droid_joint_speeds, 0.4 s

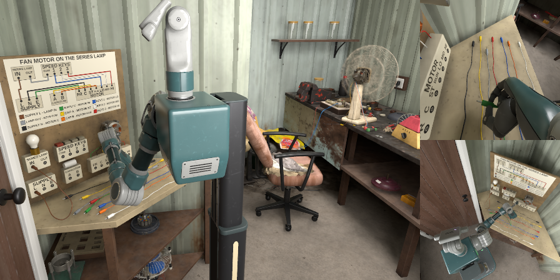R joints 26 2 74 106 -43 -95 92, 231 -584 874, 37 -29 -88, -93 -15 -34, 1, tips 18 34 106, 19 56 109, 7 45 63, -10 43 56, -22 42 51. Torso joints 769. Base. Camera 248 788 1520, -31 -88 -35, -94 34 0

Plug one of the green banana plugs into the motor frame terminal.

[-0.04, 0.19, -0.04, -0.37, 0.60, 0.32, -0.43, 1.00, -0.001, 0.011, -0.005, 0.000, -0.007, -0.007, 0.000, 0.000, -0.003, 0.000, 0.000, 0.000, 0.000, 0.000, 0.000, 0.001, 0.000, 0.000, 0.000]
